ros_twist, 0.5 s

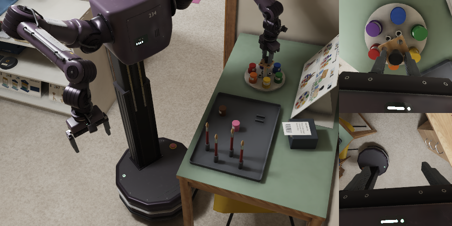R 424 -418 430, 0 0 -100, 0 -100 0, 110. L 254 599 132, 0 0 -100, 99 -16 0, 37. Base. Camera 1310 -626 1447, -59 35 -73, 57 82 -8

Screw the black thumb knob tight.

right_twist: {linear: {x: 0.000, y: 0.000, z: 0.000}, angular: {x: 0.00, y: 0.00, z: 0.00}}
right_gripper: {position: 0.110}
left_twist: {linear: {x: 0.000, y: 0.000, z: 0.000}, angular: {x: 0.01, y: 0.00, z: 0.00}}
left_gripper: {position: 0.027}
cmd_vel: {linear: {x: 0.000, y: 0.000}, angular: {z: 0.000}}
